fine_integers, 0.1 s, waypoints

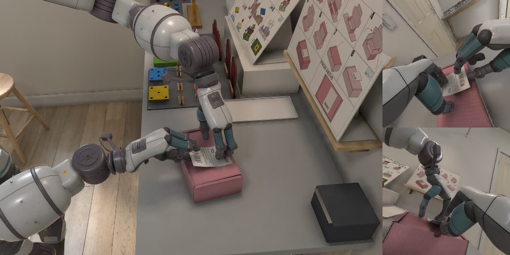R 575 -36 105, 81 16 -56, 58 -9 81, 10, tips 21 37 154, 23 80 155, 9 54 93. L 646 10 87, -1 4 -100, -45 89 4, 57, tips 21 -20 153, 30 -99 155, 6 -96 155. Base. Camera 554 -675 775, 3 74 -67, 100 -7 -2
57525,-3614,10476,17012,16900,10541,986,2145,3672,15375,2341,7978,15495,871,5418,9283,64626,1026,8705,-7223,30527,671,5698,2115,-1992,15313,2981,-9886,15485,583,-9574,15462,0,0,0

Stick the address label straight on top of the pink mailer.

56161,-3892,10467,16973,16872,10583,1390,2138,3500,15375,2341,8128,15496,869,5473,9246,64611,1253,7482,-7389,30585,1150,5924,2101,-1917,15314,2981,-9686,15485,497,-10139,15715,-8,-6,-7
